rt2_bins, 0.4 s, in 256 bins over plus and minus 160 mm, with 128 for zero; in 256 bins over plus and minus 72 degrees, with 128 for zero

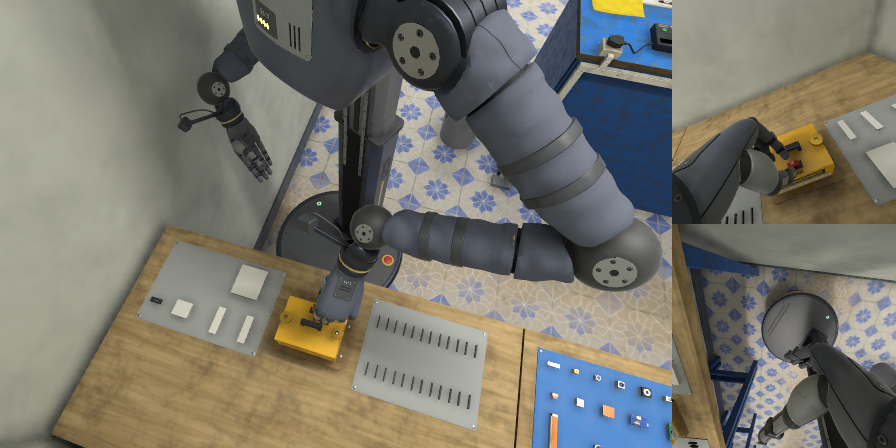R 174 -112 71, 9 92 -37, -8 -36 -93, 96, tips 15 -12 123, 21 106 124, 4 106 125, -13 107 122, -28 104 102. L 328 249 137, 13 -27 -95, -87 -50 2, 4, tips 15 -33 124, 15 -61 125, 7 -44 74, -10 -39 65, -22 -38 59. Base. Camera 424 392 847, -31 -30 -90, -68 73 -1

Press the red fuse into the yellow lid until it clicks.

0 128 128 128 128 128 128 0 128 128 128 128 128 128 128 128 128 128 128 128 128 128 128 132 129 123 133 130 124 244 128 128 128 128 128 128 128 128 128 128 127 128 128 128 128 128 128 128
